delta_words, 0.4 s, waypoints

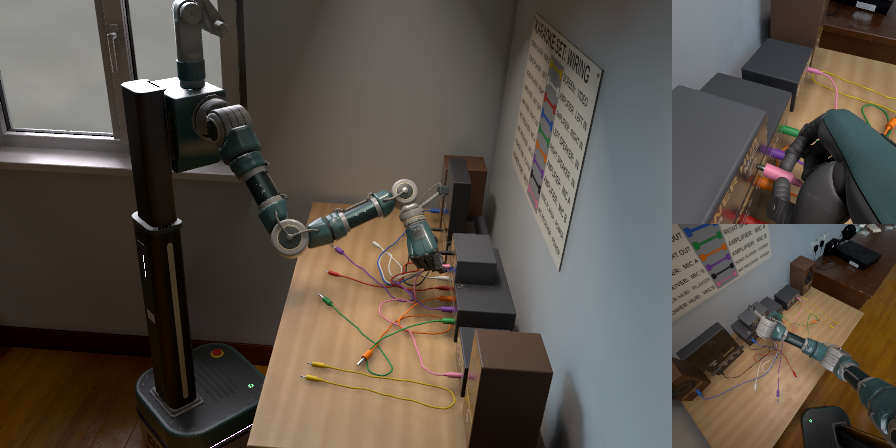R 299 870 1424, 50 86 -2, -8 2 -100, 1, tips 18 35 106, 19 56 108, 7 45 63, -11 43 56, -22 42 51. Base. Camera 1767, 1 46 89, 100 -2 0

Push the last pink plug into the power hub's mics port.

R right 7 up 3 tipaway 0 close 1t501511494i502489493m500500500r500500500l500500500 B500500500
